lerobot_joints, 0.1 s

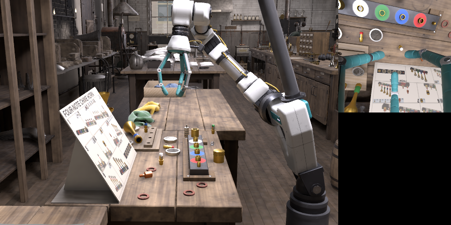R joints 154 24 -85 99 131 -96 15, 533 27 249, 10 14 -99, 38 91 17, 46, tips 0 -29 200, 26 14 200, -26 15 200. Torso joints 126. Base. Camera 586 1353 471, -2 -98 -22, -100 3 -1
{"j1.pos": 154.3, "j2.pos": 24.5, "j3.pos": -84.6, "j4.pos": 99.0, "j5.pos": 131.1, "j6.pos": -96.2, "j7.pos": 15.1, "grip.pos": 26, "thumb_x.pos": 0.0, "thumb_y.pos": -29.3, "thumb_z.pos": 199.6, "index_x.pos": 25.8, "index_y.pos": 14.4, "index_z.pos": 199.6, "middle_x.pos": -25.7, "middle_y.pos": 15.0, "middle_z.pos": 199.8, "t1.pos": 126.1, "forward.pos": 0.0, "left.pos": 0.0, "turn_left.pos": 0.0}

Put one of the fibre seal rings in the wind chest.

{"j1.pos": 153.4, "j2.pos": 24.1, "j3.pos": -88.1, "j4.pos": 99.8, "j5.pos": 131.9, "j6.pos": -97.5, "j7.pos": 8.0, "grip.pos": 27, "thumb_x.pos": 0.0, "thumb_y.pos": -29.0, "thumb_z.pos": 199.9, "index_x.pos": 25.9, "index_y.pos": 15.2, "index_z.pos": 199.9, "middle_x.pos": -25.9, "middle_y.pos": 15.2, "middle_z.pos": 199.9, "t1.pos": 127.1, "forward.pos": 0.1, "left.pos": 0.0, "turn_left.pos": 0.0}
